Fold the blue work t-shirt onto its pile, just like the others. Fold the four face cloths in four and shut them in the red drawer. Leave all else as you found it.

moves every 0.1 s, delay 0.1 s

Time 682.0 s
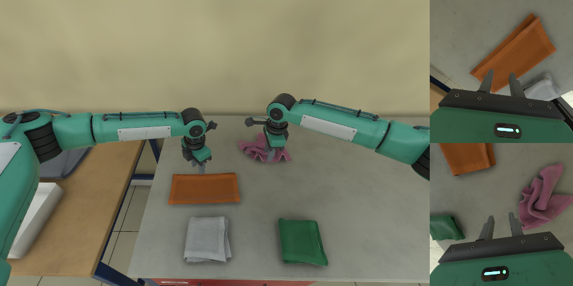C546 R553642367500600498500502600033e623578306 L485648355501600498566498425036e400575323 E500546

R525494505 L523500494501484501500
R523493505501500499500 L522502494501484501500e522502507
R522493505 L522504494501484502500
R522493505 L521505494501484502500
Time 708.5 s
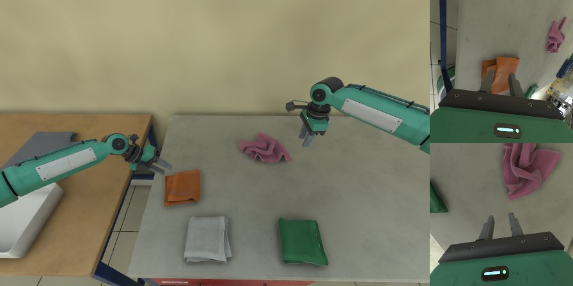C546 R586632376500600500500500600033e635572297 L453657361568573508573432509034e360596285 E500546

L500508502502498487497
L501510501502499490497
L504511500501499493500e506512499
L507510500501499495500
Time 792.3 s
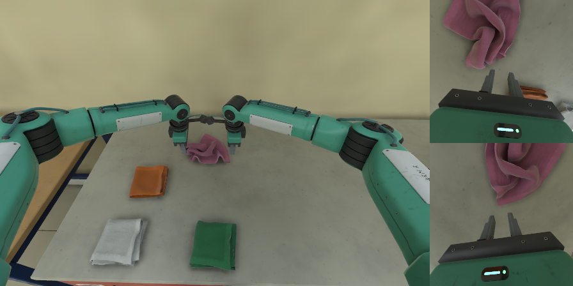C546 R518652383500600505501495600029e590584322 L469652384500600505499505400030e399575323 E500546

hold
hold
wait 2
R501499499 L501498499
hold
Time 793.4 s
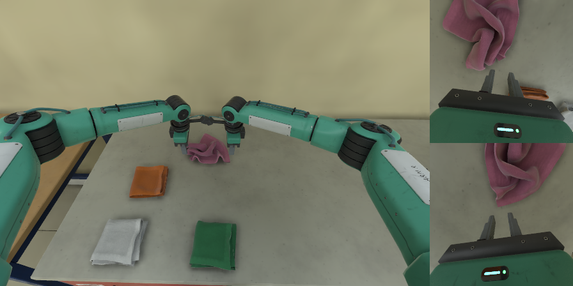C546 R518652383500600505501495600029e590584322 L469652384501600505498505400030e400575323 E500546

R495506501e491501502 L504511498500517500500
R496506501 L503510498500517500500
R496506501501499500500 L503510497500517500500e506502502
R496506500 L503510497501517501497e507504502
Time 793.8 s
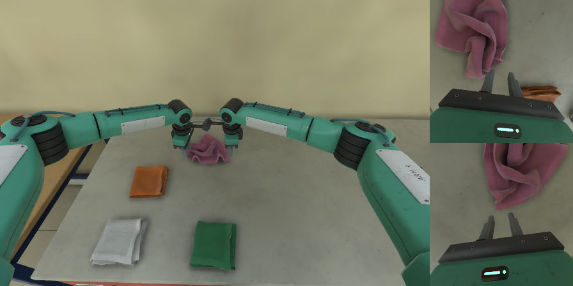C546 R516655384500600505500495600032e588585323 L470657384502600504474505403030e401577323 E500546

R497506500500499501500 L503509498501517500500e507506502
R498506500 L503510498500517500500
R499507500500499500500 L501510499500517500500
R499507499 L501510499500516500500
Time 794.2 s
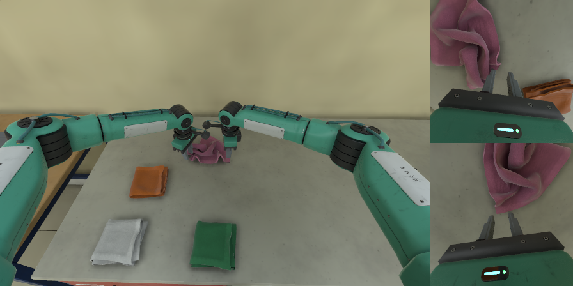C546 R515659385500600505498495600032e586587323 L471662383502600504449505414027e403580323 E500546

R500507499 L500510499500510500500
R500507499 L501511498
R500507499 L500511498
R500507498 L500511499
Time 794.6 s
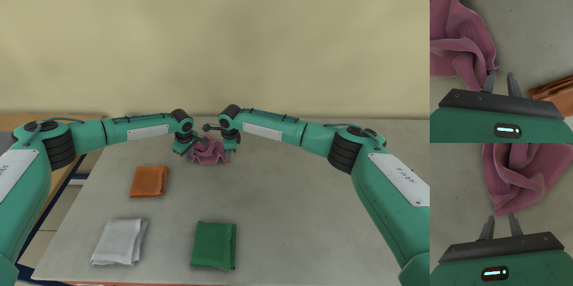C546 R515662385500600505498495600032e585588323 L472667383503600504441505419027e403582323 E500546

R500506499 L500508499
R500506499 L501506499
R500505499 L501503501
R501505498 L503501503
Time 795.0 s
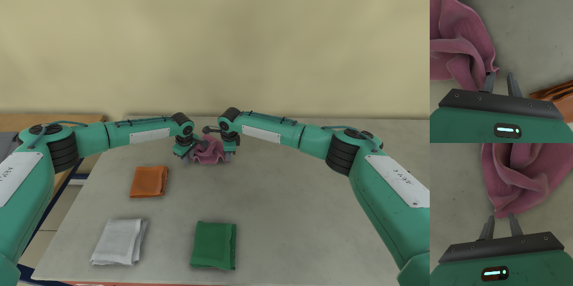C546 R515665385500600505498495600032e584590322 L472670383503600504441505419027e405584323 E500546

R501503499 L505499506
R501503499 L507498508
R500502499 L508498509
R500503499 L508499509
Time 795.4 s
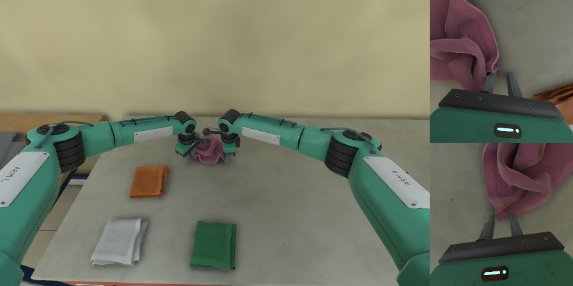C546 R515667385500600505498495600032e584591322 L474670387503600504441504419027e409585324 E500546

R500502499 L506499507
R500502499 L503499505
R500501499
R500502499 L499499498
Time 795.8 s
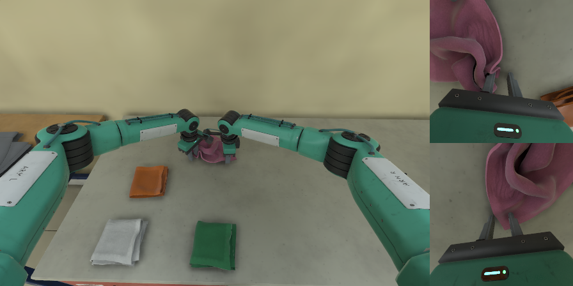C546 R515668385500600505498495600032e584592322 L476670389503600504441505419027e412585325 E500546

L497499495
R500501499 L496498494e497497500
hold
hold
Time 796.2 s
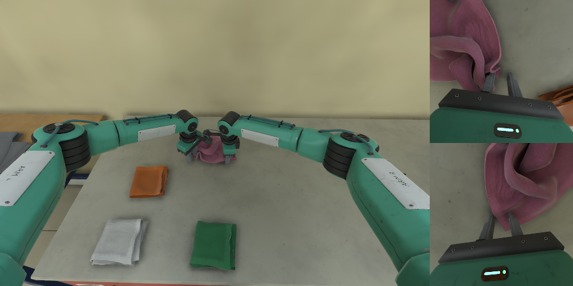C546 R515669385500600505498495600032e583592322 L475670388503600504441505419027e410584324 E500546

hold
hold
R505499501500497500500 L502499500501501499494
R510499503500494500500 L503499502502502499487
R513499505500493500500 L503499503502502499500
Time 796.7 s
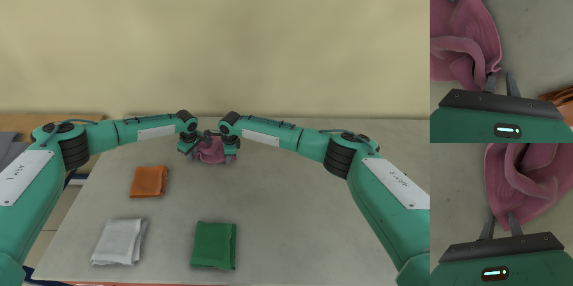C546 R517669386500600505494495600032e585592322 L475670388504600505440506420014e410584324 E500546

R511499504500493500500 L503499503502502498495
R509499503500493500500 L503499502502502498500
R507499502501493500500 L502499502503502498495
R505499502501493500500 L502499501503502499495
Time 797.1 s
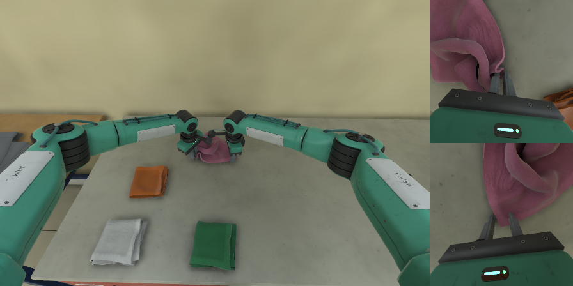C546 R520669387499600505485495599032e586592321 L476670390506600507438509422000e410585324 E500546

R503499501500494500500 L501499500502502499500
R501499500500496500500
hold
hold
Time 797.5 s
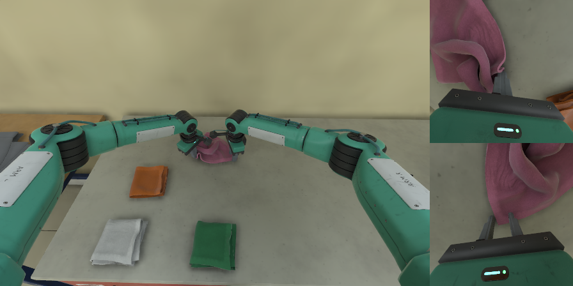C546 R521669388499600506478494597032e587592321 L477670390507599509437512423000e409585324 E500546

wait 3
L500501499
L500502499
L500502499
L500501499
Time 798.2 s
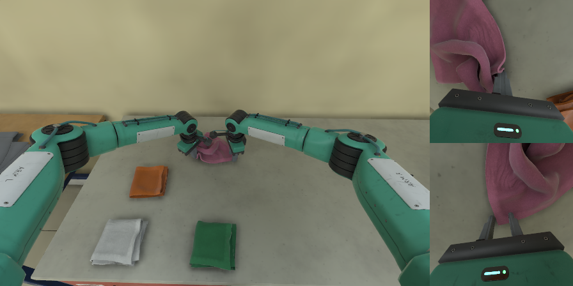C546 R521669388499600506478494597032e587592321 L477671390507599509437512423000e409585324 E500546

hold
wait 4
L500501499500500500508
L500501500
hold
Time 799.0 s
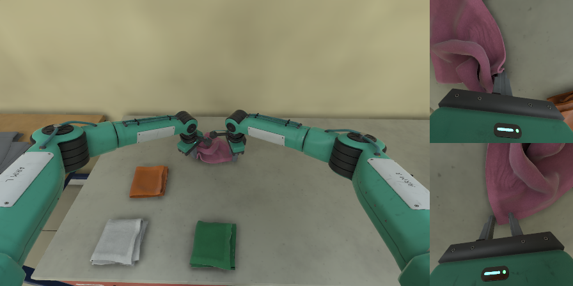C546 R521669388499600506478494597032e587592321 L477671391508599509437512423006e410586324 E500546

L500500499
L500499499500500500504
L501500500
L501501501500500500504
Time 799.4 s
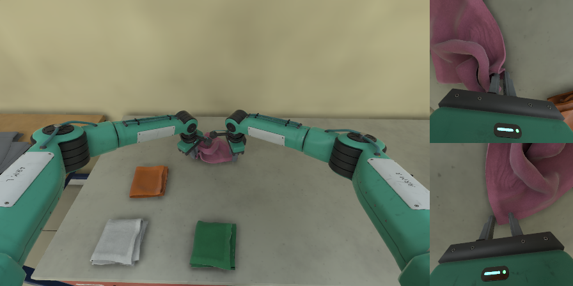C546 R521669388499600506478494597032e587592321 L477671391508599509437512423009e410585324 E500546

L502500501
L502500501500500500503
L503501501
L502501501501500500504
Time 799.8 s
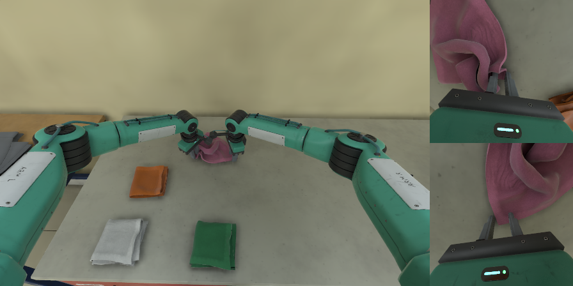C546 R521669388499600506478494597032e587592321 L478671392508599509437512423016e411586324 E500546

L502500501
L502500500500500500504
L502501500
L501501500
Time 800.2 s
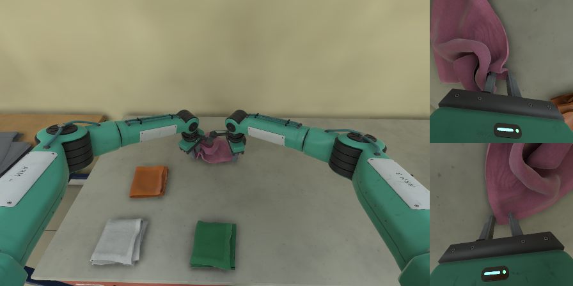C546 R521669388499600506478494597032e587592321 L478670392508599510437512423024e412586325 E500546

hold
L500500499
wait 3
L500499499
L500498499500500500503
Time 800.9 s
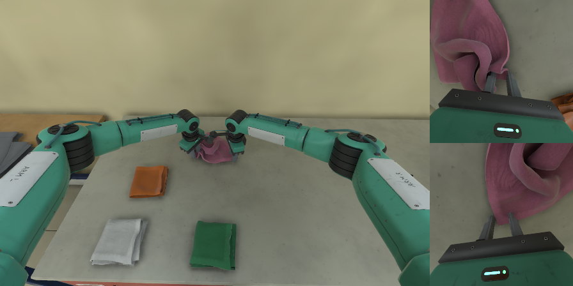C546 R521669388499600506478494597032e587592321 L479670393508599509437512423024e412586325 E500546

R501499499 L500498498499500501500
L500498498499500501503
R501499499 L500498498498501502500
R501499500 L499499498498501502503
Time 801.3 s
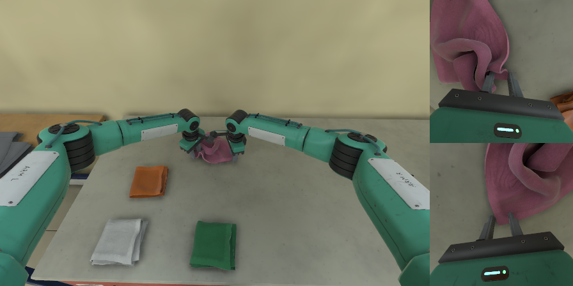C546 R521669388499600506478494597032e587592321 L478670392507599508437510423030e413585325 E500546

L498499497498500502500
R501499500 L498499497498500502500
hold
L500499498
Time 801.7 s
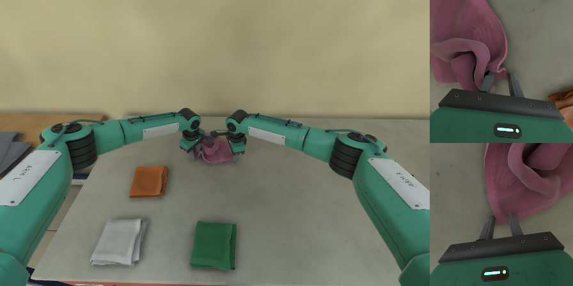C546 R522669388499600506478494597032e587592321 L478670392504600505436506423033e415585325 E500546

R501499499
hold
hold
hold
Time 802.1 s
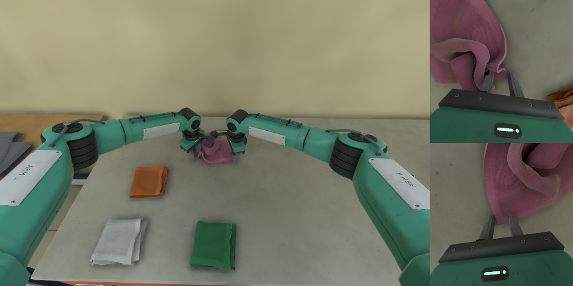C546 R522669388499600506478494597032e587592321 L478670391504600505436506423033e415585325 E500546

R500501499 L500501499
R500503499 L500504499
R500504499 L500504499
R500503499 L500503499
hold
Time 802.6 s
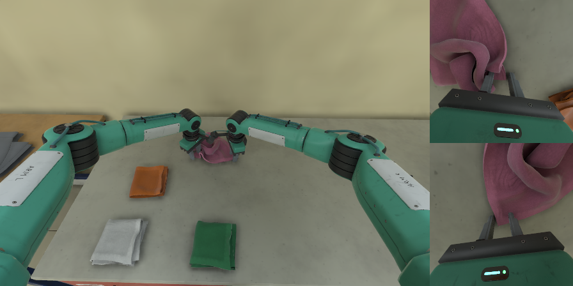C546 R522670389499600506478494597032e587592321 L478671392504600505436506423033e415586325 E500546

hold
hold
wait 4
R500502499499500500496 L500502499499500500495
R500502500
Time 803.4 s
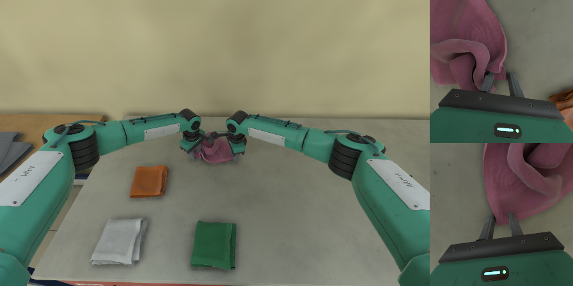C546 R522670389499600506478494597028e586592322 L478671392504600505436506423028e415586326 E500546

R500502500500500500494 L500502499499500501494
R500501500 L500502500500500501500
R500501501500500500495 L501502500500500501494
R499502502 L502502501
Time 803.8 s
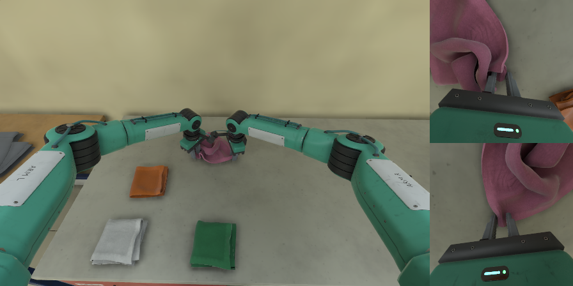C546 R522670390498600506478494597017e586592322 L478671393504600505436506423016e416586326 E500546

R499502503499500500494 L502502502500500500495
R499501503 L502502502
R499502503500500500497 L502502502499500500497
R499502503 L502502502
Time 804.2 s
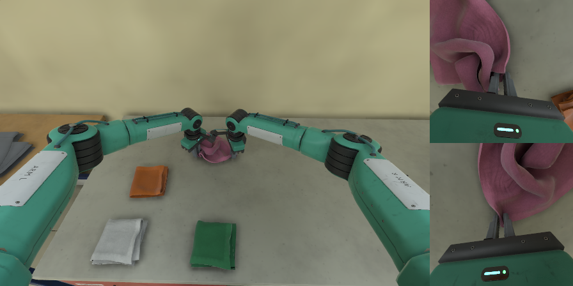C546 R522670391498600506478494597006e584592322 L479671394504600505436506423008e418587326 E500546

R500501502500500499495 L502502501
R500501501 L502502501
R500502500
R500502500
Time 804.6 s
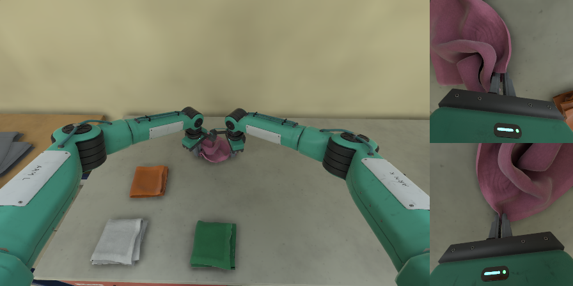C546 R521670392499600506478494597004e583592322 L480671395504600504436505423008e419587326 E500546

hold
hold
R500501499
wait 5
L500501499
hold
R500500499
L500500499
R500499499 L500499499
R500497498 L499497499500499500495
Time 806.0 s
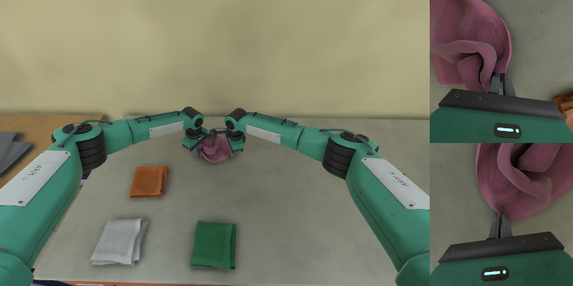C546 R521670392499600506478494597004e583592322 L480671394504600504436505423008e419586326 E500546

R501494498499501500500 L498493498500496500500
R501489497499502500500 L496489496500493500500
R502483496499503500500 L494483494500492501500
R503478494499503500500 L493477492499491501500
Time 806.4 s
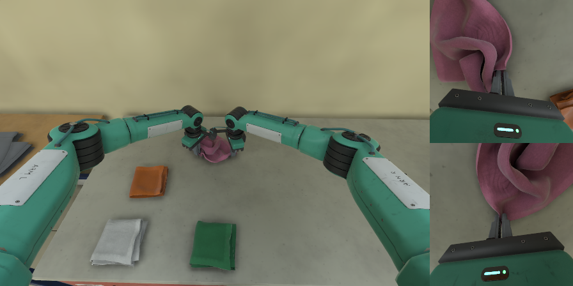C546 R521667391499600505480495598004e585590322 L479668393503600504441505419004e416584326 E500546

R504476493499503500500 L493474491499491500500
R503474492499503500500 L492473490499491500500
R503472492499504500500 L492471490499490500500
R503470491498504500500 L491470489498488501500e489484500
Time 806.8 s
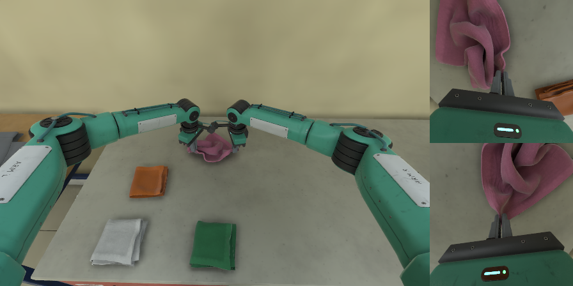C546 R523657389499600504484496599004e590586322 L476657390502600504452504412004e409579325 E500546

R504468489498504500500 L491467488498487501500e486481498
R504465488499504500500e510483501 L491465487499488501500e485481498
R504463487499505500500e510482501 L490463486499488500500e485482497
R503462487498505500500e509483500 L491462486499488500500
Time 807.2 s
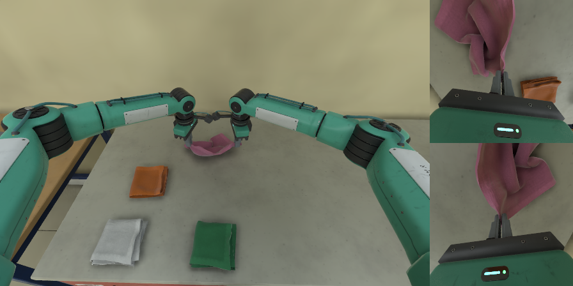C546 R524646385499600502489498599004e594581322 L473645386501600502466503406004e403572324 E500546

R502463488498505500500e507485500 L492463486498488501500
R502464488498504500500e505485501 L493464487498488501500
R502465489499503500500 L495466488499491501500
R501466490500502500500 L496467489500494500500
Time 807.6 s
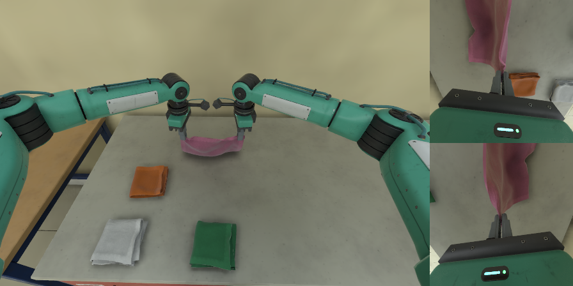C546 R525629380499600500496500600004e599572322 L469628380500600501485501401004e396563322 E500546

R501467490500502500500 L496467490500496500500
R501467490499502500500 L496467490499496500500
R501468491 L497468490499496500500
R501468491500502500500 L497468490500496500500e497484498
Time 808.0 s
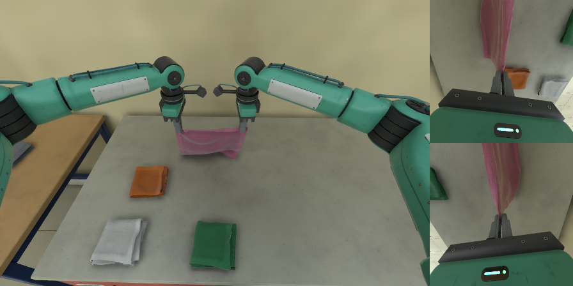C546 R526615376499600500498500600004e602567321 L467615376500600500491500400004e392557321 E500546

R501469491e501484500 L497469491500496500500e498483498
R501468491500502500500 L497469491500496500500
R501469492 L498469491500496500500
R501472493500502500500 L499471492500496501500
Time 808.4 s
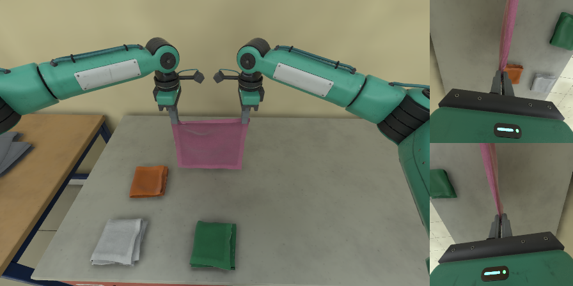C546 R526602373499600500500500600004e603561321 L466602373501600501496501400004e390551319 E500546

R501482495 L499482495
hold
hold
hold
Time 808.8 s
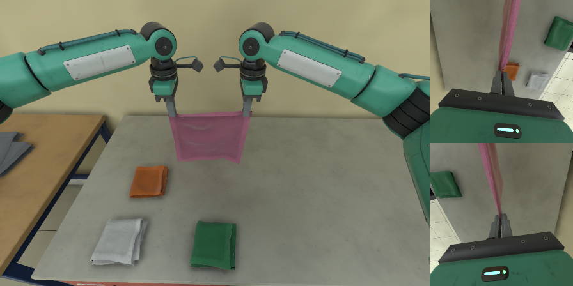C546 R526596371499600500501500600004e603559321 L466596371500600501499501400004e390548319 E500546

R501500499
hold
hold
hold
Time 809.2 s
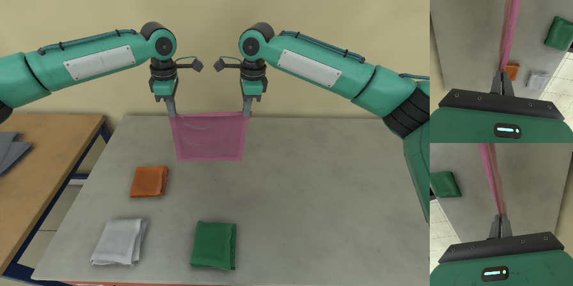C546 R526596371499600500501500600004e603558321 L466596371500600500499500400004e390548319 E500546

hold
hold
hold
hold
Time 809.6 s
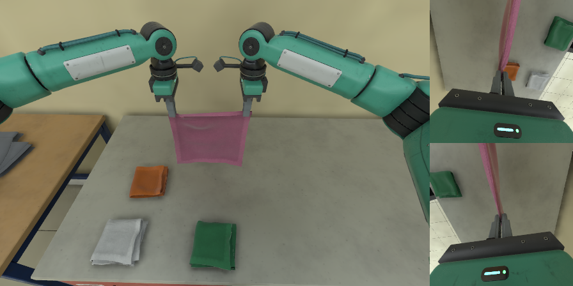C546 R526596371499600500501500600004e603558321 L466596371500600500499500400004e390548319 E500546

hold
R500508499500500499500 L500507500
R499516498 L500515501
R499521498 L500521501
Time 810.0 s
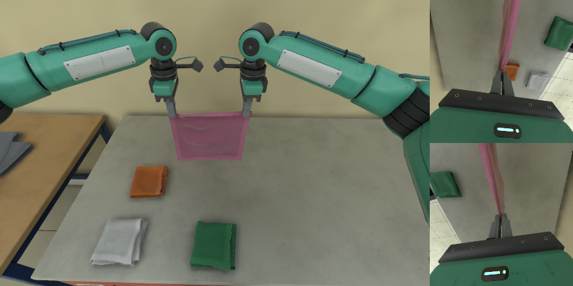C546 R526598371500600500501500600004e603560321 L466598371500600500499500400004e390550319 E500546

R500521498500500499500 L500522500499499500500
R500521494 L501522494e499509500
R500522488 L500522489
R501522483e507511496 L500522483
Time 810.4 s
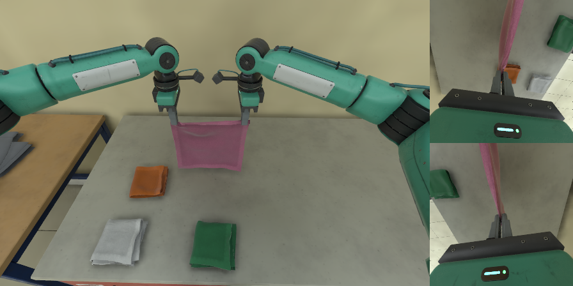C546 R525607370501600500501500600004e604565320 L467607370500600500499500400004e389553319 E500546

R500523478e507511496 L500523479
R500524477e508513495 L500524477
R500526476e507516495 L500525476
R501525475e509513494 L500525475
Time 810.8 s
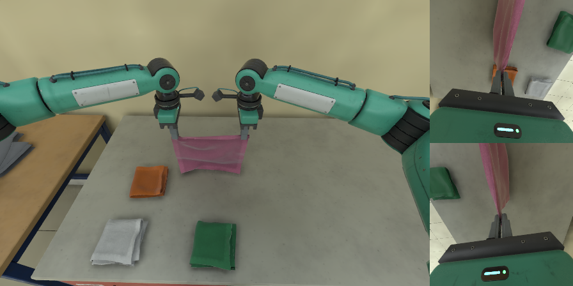C546 R525616363501600500501500600004e607568319 L467616364500600500499500400004e386557318 E500546

R501525474 L500525474
R501524474 L500524474
R500523474 L499523475
R500522476 L500523476
